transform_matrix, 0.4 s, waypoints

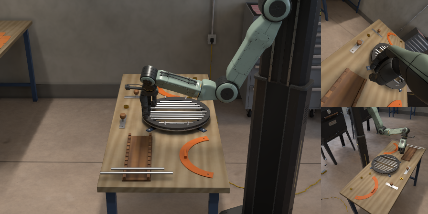R 305 -490 128, 8 6 -100, -80 -60 -10, 15, tips 20 39 149, 31 73 150, 8 73 150, -13 48 79. Base. Camera 1795 726 1140, -71 -54 -45, -60 80 0
matrix: 0.601 -0.796 0.078 0.305 -0.799 -0.598 0.058 -0.490 0.001 -0.097 -0.995 0.128; gripper: 0.015; thumb: 0.020 0.039 0.149; index: 0.031 0.073 0.150; middle: 0.008 0.073 0.150; ring: -0.013 0.048 0.079
base: 0.000 0.000 0.000

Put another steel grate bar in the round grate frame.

matrix: 0.599 -0.778 0.190 0.438 -0.801 -0.582 0.142 -0.426 0.000 -0.237 -0.971 0.128; gripper: 0.014; ring: -0.013 0.048 0.080
